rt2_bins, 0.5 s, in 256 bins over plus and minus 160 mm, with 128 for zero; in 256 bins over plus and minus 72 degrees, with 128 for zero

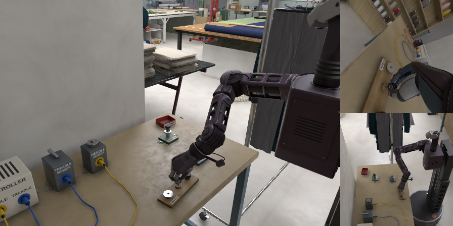R 391 150 52, 31 -10 -94, 32 95 0, 12, tips 12 26 105, 21 51 106, 5 51 105, -8 34 52, -18 34 46. Base. Camera -49 740 667, 57 -69 -44, -76 -64 2

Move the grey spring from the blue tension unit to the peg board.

0 129 129 119 128 128 128 255 128 128 128 128 128 128 128 128 128 128 128 128 128 128 128 128 128 128
